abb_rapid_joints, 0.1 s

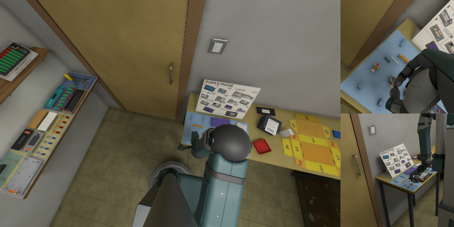R joints -88 60 125 -41 -1, 63 435 36, 1 0 -100, 3 100 0, 0, tips 18 34 106, 19 55 108, 7 44 67. Torso joints 802. Base. Head 100 66. Camera -71 232 908, -7 40 -91, 98 18 0
MoveAbsJ [-87.7,59.8,124.7,-41.4,-0.5], vmax, fine, tool0;
g_MoveTo 0.1;
Set_thumb [17.6,34.3,106.4];
Set_index [18.6,54.9,108.2];
Set_middle [6.7,43.8,66.8];
Set_torso [801.7];
Set_base [0.0,0.0,0.0];
Set_head [100.4,65.9];

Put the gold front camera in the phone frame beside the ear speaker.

MoveAbsJ [-87.7,59.4,124.5,-40.7,-0.5], vmax, fine, tool0;
Set_thumb [17.6,37.3,105.0];
Set_index [19.1,51.2,106.2];
Set_middle [6.6,43.8,66.4];
Set_head [100.2,65.9];
